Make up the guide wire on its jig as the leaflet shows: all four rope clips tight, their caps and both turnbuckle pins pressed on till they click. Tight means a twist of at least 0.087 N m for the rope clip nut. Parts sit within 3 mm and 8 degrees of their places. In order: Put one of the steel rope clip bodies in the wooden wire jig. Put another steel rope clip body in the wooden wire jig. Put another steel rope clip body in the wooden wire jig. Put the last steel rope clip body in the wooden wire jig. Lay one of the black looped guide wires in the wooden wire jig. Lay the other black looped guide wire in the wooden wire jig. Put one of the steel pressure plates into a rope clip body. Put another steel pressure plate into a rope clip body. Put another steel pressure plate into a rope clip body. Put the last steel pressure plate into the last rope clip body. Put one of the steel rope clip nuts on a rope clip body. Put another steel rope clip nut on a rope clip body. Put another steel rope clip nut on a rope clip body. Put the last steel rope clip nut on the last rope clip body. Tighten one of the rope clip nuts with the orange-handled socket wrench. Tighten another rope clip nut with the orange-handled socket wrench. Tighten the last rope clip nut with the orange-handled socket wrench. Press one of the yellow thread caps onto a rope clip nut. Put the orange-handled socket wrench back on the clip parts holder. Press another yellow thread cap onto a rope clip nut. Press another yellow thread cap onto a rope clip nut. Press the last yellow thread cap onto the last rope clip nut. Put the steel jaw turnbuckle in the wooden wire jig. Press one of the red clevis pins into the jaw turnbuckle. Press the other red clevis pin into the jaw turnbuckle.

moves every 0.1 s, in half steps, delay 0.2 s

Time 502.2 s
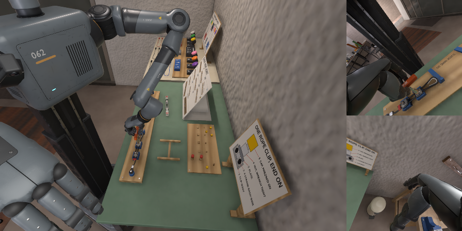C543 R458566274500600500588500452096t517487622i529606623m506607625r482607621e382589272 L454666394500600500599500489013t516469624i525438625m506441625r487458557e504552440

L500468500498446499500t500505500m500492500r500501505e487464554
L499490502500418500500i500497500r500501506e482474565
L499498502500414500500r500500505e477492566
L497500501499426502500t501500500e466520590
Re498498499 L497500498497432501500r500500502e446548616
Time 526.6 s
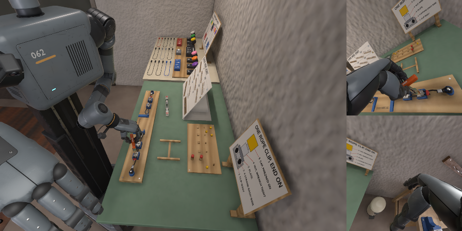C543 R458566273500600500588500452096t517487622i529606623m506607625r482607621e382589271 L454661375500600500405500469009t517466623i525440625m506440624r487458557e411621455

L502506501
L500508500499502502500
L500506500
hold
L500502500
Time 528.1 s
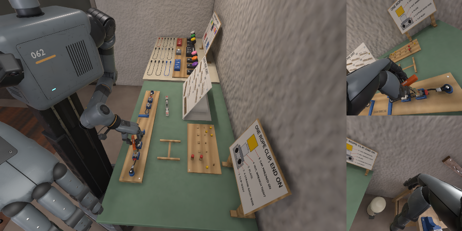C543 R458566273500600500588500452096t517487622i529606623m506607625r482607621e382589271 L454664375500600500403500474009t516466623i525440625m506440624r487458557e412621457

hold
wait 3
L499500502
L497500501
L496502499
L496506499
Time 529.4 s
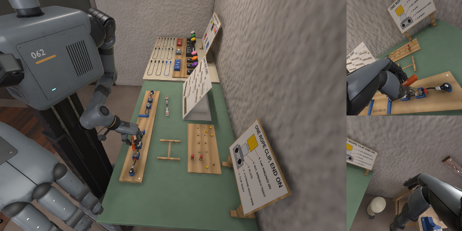C543 R458566273500600500588500452096t517487622i529606623m506607625r482607621e382589271 L454665375500600500404500474009t516466623i525440625m506440624r487458557e412620457

L500502500500516500500
L500504500500538500500t503484495i499510497m500509496r500499500
L500504500500568500500t503483494i499510496
L499504502500594500500t503482494i499511496m500509496e594464593
L499502502499608502500
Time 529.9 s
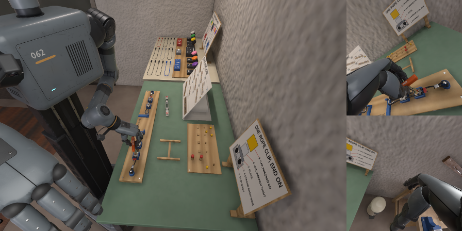C543 R458567273500600500588500452096t517487622i529606623m506607625r482607621e382589271 L454666375500600500401500487009t517466623i525440625m506440624r487458556e415620461

L499502502499610502500
L500502500499612502500e628424565
L497502501499612502500
L499502502500610500500e640410518
L501502503500608500500
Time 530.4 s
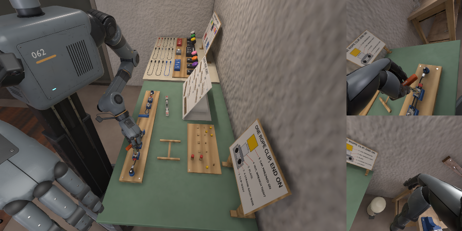C543 R458566274500600500588500452096t517487622i529606623m506607625r482607621e382589271 L453666375500600500440500580009t517466623i525440624m506441624r486457556e451601484

L503502502501602503500
L503502502501594503500e605428460
L502502501501570503500e569452462
L500502500501544503500t501481493m500507497
L500500500502530501500
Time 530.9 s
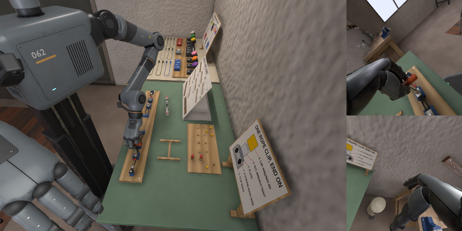C543 R459567273500600500588500452096t517487622i529606623m506607625r482607621e381588271 L453667376501600499528500596009t518466623i525440624m506442624r486457556e480582477

L502502501500528500500
L500502500499526502500e531478472
L502500501502526501500e524484475
L500500500502536501500
L498500499500552500500
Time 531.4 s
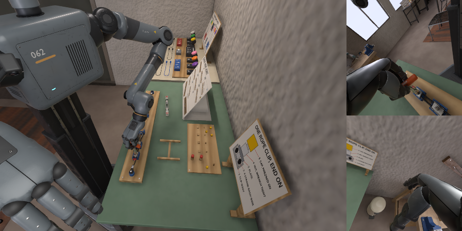C543 R458566274500600500588500452096t517487622i529606623m506607625r482607621e382589271 L452667376500600499554501584009t517466623i525440624m506441624r486457556e489575470

L501500498500562500500
L501500498502566501500e548456412
L501500498503566499500
L500500500502568501500
L500500500502576501500
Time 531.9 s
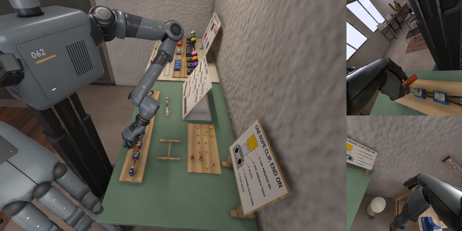C543 R458566273500600500588500452096t517487622i529606623m506607625r482607621e381588271 L453667376500600499588500547009t517466623i525440624m506441624r486457556e501565450

L500500500500586500500
L501500498500574500500
L499500497503538499500
hold
hold
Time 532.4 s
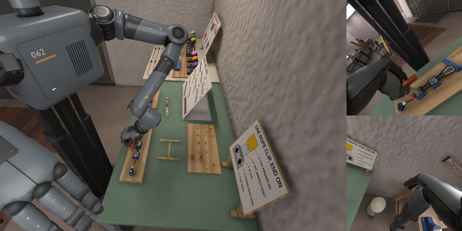C543 R458567273500600500588500452096t517487622i529606623m506607625r482607621e381588271 L453667376499600499599500483009t517466623i525440624m506441624r486457556e503566434

hold
L500500500500486500500t500491497i500505498m500504498
L500500500500474500500t501500500i500501500m500501500e499496519
L500500500500478500500t500501500i500499500m500499500
L500500500498486499500t500501500i500498500m500498500
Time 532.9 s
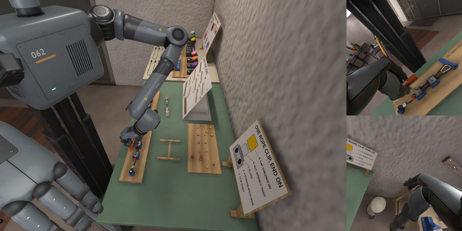C543 R458566274500600500588500452096t517487622i529606623m506607625r482607621e381589271 L453667376500600500599500488010t517466623i525440624m506441624r486457556e503566436

L499500502498490499500t500501500i500497500m500498500
L499494502500490500500t500502500i500497500m500497500
L500472500500486500500t500508500i501492500m500492500r500501504
L500452500500476500500t500507500r500502506
L500464500500442500500r500502507e495466557
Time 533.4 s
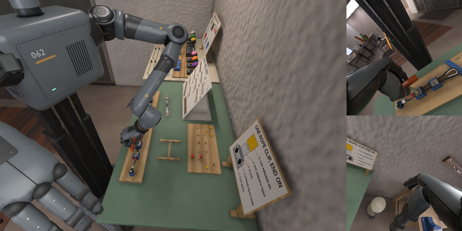C543 R458566274500600500588500452096t517487622i529606623m506607625r482607621e382589271 L453666376500600500600500500015t517469624i525437624m506438624r486457556e503565439

L500488500500412500500r500501505e484484581
L499500502499406502500r500500504
L496500502497412501500
L496500499497418501500r500500502
L497500498497418501500
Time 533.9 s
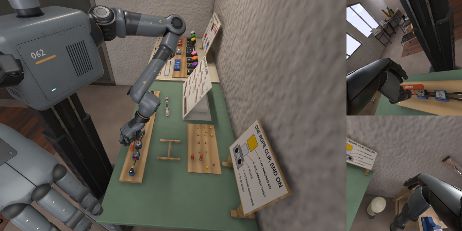C543 R458567273500600500588500452096t517487622i529606623m506607625r482607621e382589271 L453660376501600501584499555029t517476624i526430624m506431624r487460565e500561455

L500502500498416499500
L499502502498412499500
L499504502498410499500e394582561
L500504500498406499500
L501502498499398497500
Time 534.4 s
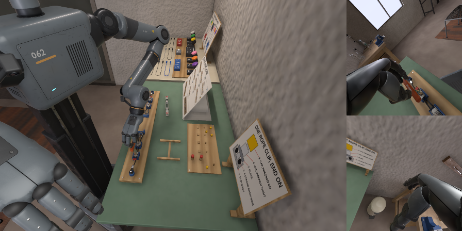C543 R458566273500600500588500452096t517487622i529606623m506607625r482607621e382589271 L452659375499600500513500599029t517476624i526430624m506431624r487460567e474583482

L503502499499390497500e367600500
L503502499499388497500
L500502500501390498500e372592450
L502502501501388498500
L502510501502404497500
